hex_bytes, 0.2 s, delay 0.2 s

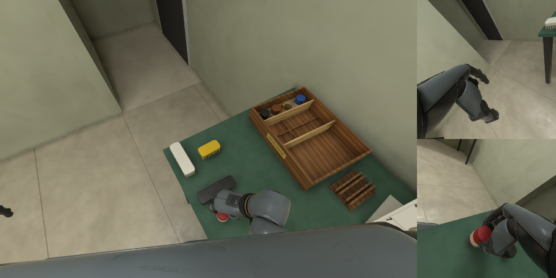R 50 677 137, 1 100 0, -90 1 44, 20, tips 15 22 123, 26 72 125, 6 44 69, -13 40 61. L -524 535 62, -1 100 0, 17 0 -98, 46, tips 16 -4 123, 27 -88 125, 6 -44 75, -13 -40 66. Base. Head -6 58. Camera 744, 0 85 53, 100 0 0

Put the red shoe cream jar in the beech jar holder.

77F7EC6D57FD800891F378008008008008008008008007E980080D7EE80080080080080080086F800800800800800800800800800800800800800800800800800
